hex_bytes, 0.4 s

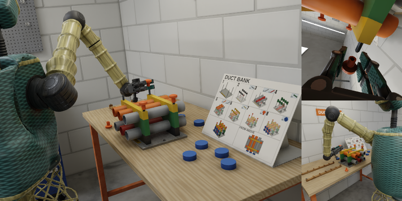R -47 309 1500, 57 -23 -79, 81 6 58, 36. Base. Camera 526, -3 25 97, 99 10 0

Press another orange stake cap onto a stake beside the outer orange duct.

83A81F8047CF7748AEC2C800800800
